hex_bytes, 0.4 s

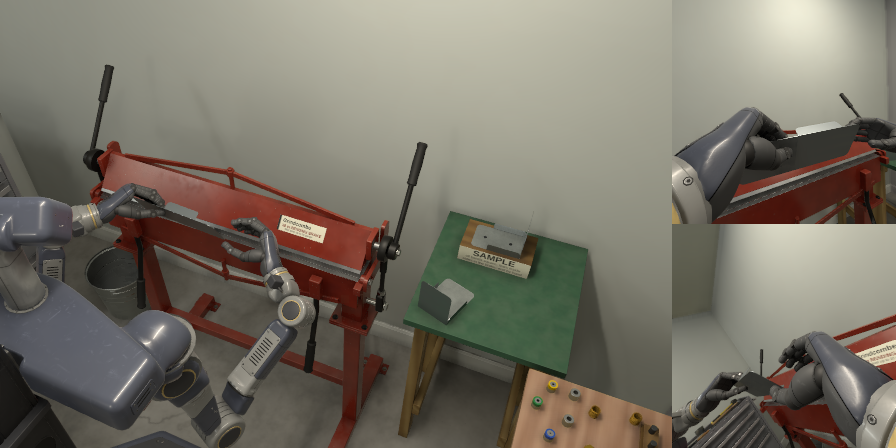R -234 954 956, -92 -3 38, 36 -43 83, 38, tips 15 20 124, 21 73 125, 4 73 125, -13 74 121, -27 76 109. L -410 943 1026, 84 53 13, -32 67 -67, 0, tips 15 -44 124, 20 -54 125, 3 -52 125, -13 -51 122, -27 -52 109. Base. Camera 1945, 0 69 72, 100 0 0

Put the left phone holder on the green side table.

8527A49657627697E1C307FD8368008007B78008007B78008007CD8007FE7BF7FD800800800800800800FFF80080080080480E7F3800800800800800800800800800800800800
